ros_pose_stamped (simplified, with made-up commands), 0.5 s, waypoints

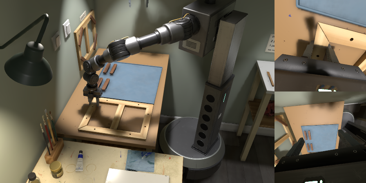R 571 31 452, 0 0 -100, -79 -61 0, 110. L 435 653 14, 0 0 -100, -88 -47 0, 39. Base. Camera -615 1512 1163, 49 -61 -62, -78 -63 1
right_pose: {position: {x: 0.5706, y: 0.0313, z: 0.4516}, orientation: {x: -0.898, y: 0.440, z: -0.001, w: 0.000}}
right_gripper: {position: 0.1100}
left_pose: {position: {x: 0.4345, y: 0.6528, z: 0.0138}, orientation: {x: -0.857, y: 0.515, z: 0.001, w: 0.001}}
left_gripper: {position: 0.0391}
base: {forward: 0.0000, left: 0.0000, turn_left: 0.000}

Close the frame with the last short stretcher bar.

right_pose: {position: {x: 0.5705, y: 0.0311, z: 0.4516}, orientation: {x: -0.898, y: 0.440, z: -0.001, w: 0.000}}
left_pose: {position: {x: 0.4345, y: 0.6533, z: 0.0135}, orientation: {x: -0.857, y: 0.515, z: 0.001, w: 0.001}}
left_gripper: {position: 0.0501}
